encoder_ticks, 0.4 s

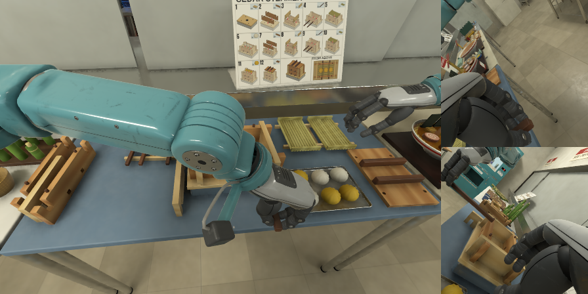R joints 110 72 -102 71 155 -80 -87, 501 -380 207, 8 40 -91, 17 90 41, 30, tips 15 24 125, 24 70 126, 6 69 126. L joints 110 9 -92 117 84 -49 23, 312 -122 175, -1 -3 -100, 0 100 -3, 7, tips 15 -35 124, 24 -56 126, 6 -57 125. Torso joints 240. Base. Head -5 45. Camera 177 -8 497, 71 -7 -70, -9 -100 0
3298,2870,889,2859,3807,1134,1056,30,15,24,125,24,70,126,6,69,126,3302,2156,999,3383,3007,1495,2309,7,15,-35,124,24,-56,126,6,-57,125,240,0,0,2048,1986,2555

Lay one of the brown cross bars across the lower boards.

3301,2872,890,2862,3806,1133,1059,30,16,23,125,24,70,126,6,69,126,3212,2144,898,3382,2841,1554,2359,0,18,-48,120,22,-49,123,6,-51,123,239,0,0,2048,1985,2556
